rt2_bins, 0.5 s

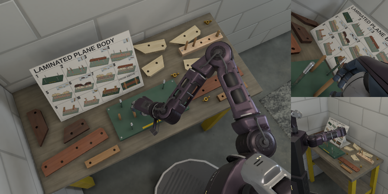R 476 -143 106, 17 0 -98, 98 -9 17, 16, tips 13 26 104, 21 58 106, 5 53 105, -8 34 55, -18 33 50. Base. Camera 297 145 1177, 16 -31 -94, -87 -49 1

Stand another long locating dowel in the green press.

0 122 72 157 129 132 111 201 128 126 128 129 133 129 128 129 128 128 128 128 128 128 128 128 128 128
